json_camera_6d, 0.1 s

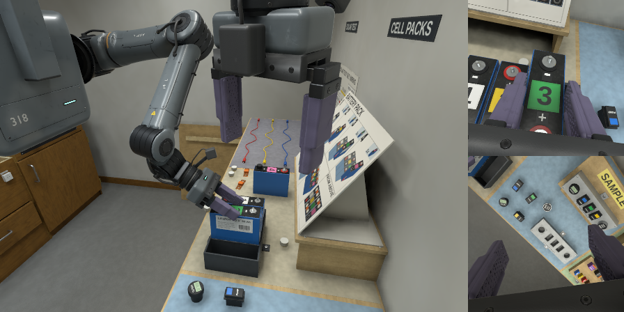R 35 -15 271, 5 86 50, 73 31 -61, 94. L 4 133 654, 82 56 9, -20 45 -87, 45. Base. Camera 563, -2 -89 -45
{"right": {"position": [0.035, -0.015, 0.271], "rotation": [0.686, -0.392, 0.613, 0.726, 0.315, -0.612], "gripper": 0.094}, "left": {"position": [0.004, 0.133, 0.654], "rotation": [0.528, -0.700, -0.481, -0.203, 0.446, -0.872], "gripper": 0.045}, "base": [0.000, 0.000, 0.000]}

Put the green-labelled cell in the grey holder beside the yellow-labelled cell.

{"right": {"position": [0.036, -0.015, 0.271], "rotation": [0.686, -0.392, 0.613, 0.726, 0.314, -0.612], "gripper": 0.094}, "left": {"position": [0.004, 0.135, 0.655], "rotation": [0.524, -0.703, -0.481, -0.203, 0.446, -0.872], "gripper": 0.034}, "base": [0.000, 0.000, 0.000]}
